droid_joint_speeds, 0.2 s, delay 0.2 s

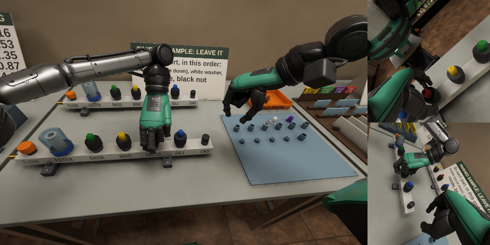R joints 70 104 -43 138 107 -61 4, 368 -259 171, 0 0 -100, 82 57 0, 13, tips 15 27 124, 15 66 126, 7 43 74, -10 40 66, -22 39 59. L joints 104 -1 -97 63 124 -112 -132, 426 -43 82, 1 0 -100, 94 -34 1, 44, tips 15 -17 124, 24 -76 125, 6 -77 125, -10 -41 66, -21 -39 59. Torso joints 221. Base. Head -19 36. Camera 149 -29 409, 67 -26 -69, -32 -95 5

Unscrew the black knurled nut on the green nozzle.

[0.01, 0.00, 0.01, 0.00, 0.01, -0.01, 0.00, 0.86, 0.000, 0.000, 0.000, 0.000, 0.000, 0.000, 0.000, 0.000, 0.000, 0.000, 0.000, 0.000, 0.000, 0.000, 0.000, 0.43, -0.02, -0.18, -0.06, 0.44, -0.07, -0.05, 0.54, 0.000, 0.000, 0.000, 0.000, 0.000, 0.000, 0.000, 0.000, 0.000, 0.000, 0.000, 0.000, 0.000, 0.000, 0.000, -0.004, 0.000, 0.000, 0.00, 0.00, 0.00]
